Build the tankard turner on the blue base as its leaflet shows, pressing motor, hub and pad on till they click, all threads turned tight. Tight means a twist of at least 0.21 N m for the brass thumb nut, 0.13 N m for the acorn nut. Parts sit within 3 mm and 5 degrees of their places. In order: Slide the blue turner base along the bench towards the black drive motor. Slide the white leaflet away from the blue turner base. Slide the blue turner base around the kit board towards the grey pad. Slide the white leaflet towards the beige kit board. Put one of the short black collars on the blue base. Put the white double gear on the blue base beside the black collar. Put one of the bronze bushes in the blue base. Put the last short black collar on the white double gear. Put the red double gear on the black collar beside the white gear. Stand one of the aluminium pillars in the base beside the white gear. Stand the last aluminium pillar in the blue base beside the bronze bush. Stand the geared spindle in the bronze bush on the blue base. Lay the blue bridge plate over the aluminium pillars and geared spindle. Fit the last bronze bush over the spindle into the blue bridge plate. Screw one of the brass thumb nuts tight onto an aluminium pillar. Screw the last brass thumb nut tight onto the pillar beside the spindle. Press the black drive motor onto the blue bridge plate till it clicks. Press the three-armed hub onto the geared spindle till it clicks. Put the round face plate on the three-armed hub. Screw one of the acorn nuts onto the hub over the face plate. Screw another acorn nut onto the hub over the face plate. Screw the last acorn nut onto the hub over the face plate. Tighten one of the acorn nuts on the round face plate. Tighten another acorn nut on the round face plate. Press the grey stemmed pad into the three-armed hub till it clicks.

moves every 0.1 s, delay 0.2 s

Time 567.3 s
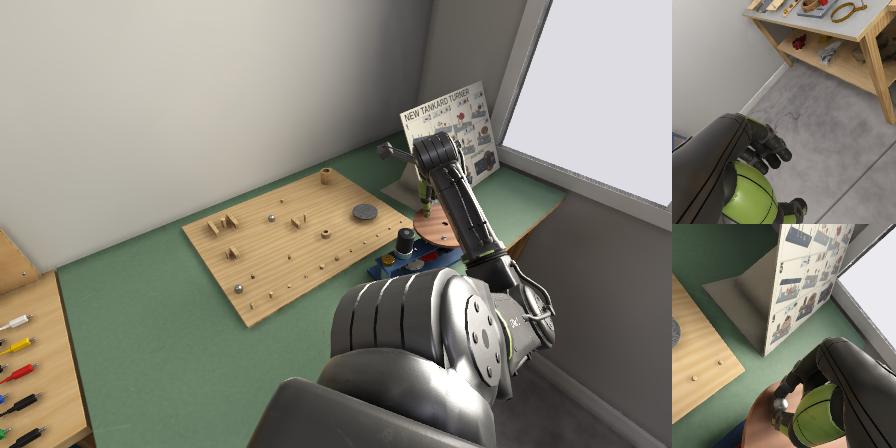C541 R553620405500600500554500584002t510534624i517558626m507545562r490543556l478542551e563606321 L409579120499600500590501543041t515481624i521425625m504425625r487425621l472424609e479582103 E430540

hold
hold
R499500499499493500500
R499501499499486500500e509498492
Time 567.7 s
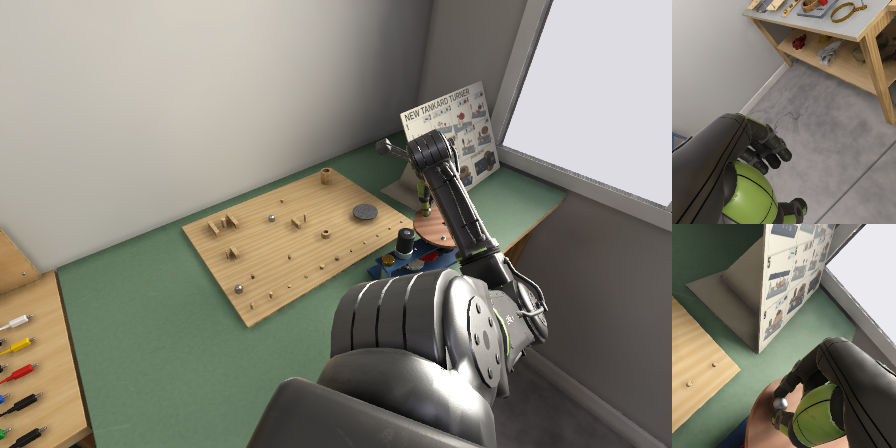C541 R553620405500600500560500580002t511535624i517559626m507545562r490543556l478542551e562606321 L409579120500600500590501543041t515481624i521425625m504425625r487425621l472424609e480582103 E430540

R499501499500484499500t517536481i507465481
R499501499500483499500
R499501499500482500500
R499501499500484500500t512535482
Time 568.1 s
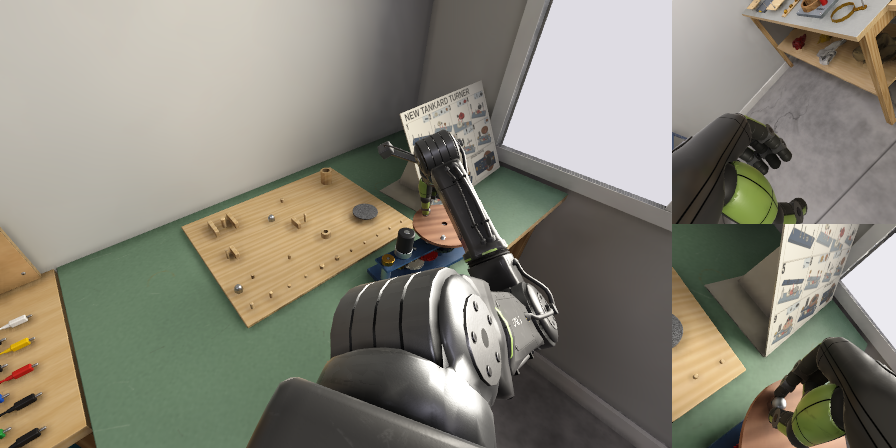C540 R553619405501600500543500590002t515535624i516559626m507545562r490543556l478542551e566605318 L409579120499600500590501543041t515481624i521425625m504425625r487425621l472424609e479582103 E430540

R500501499500490500500t491515492i504479487
R499499500t488507497i502488493
Rt484482511i497515509m499499512r500497510l501497508
hold
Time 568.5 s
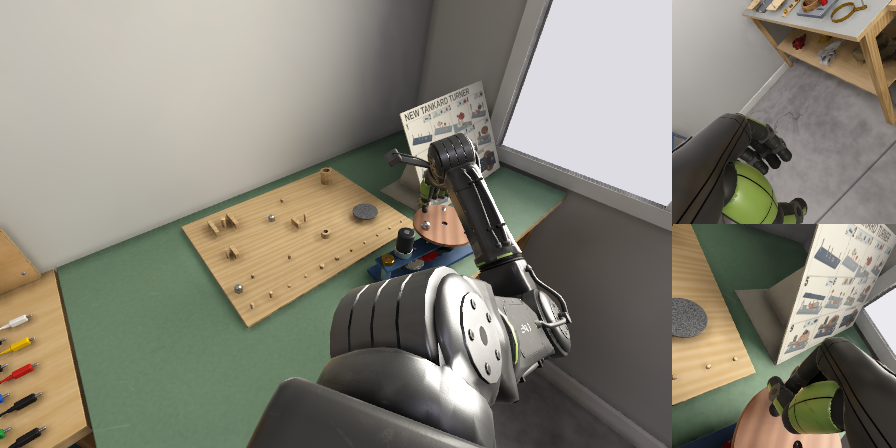C540 R553620405500600500525500597000t531558614i520537617m507545562r490543556l478542551e567605316 L409579120499600500590501543041t515481624i521425625m504425625r487425621l472424609e479582103 E430540

Rt485480509i498510505
Rt486487506i499505502
hold
Rt487488505i498505502
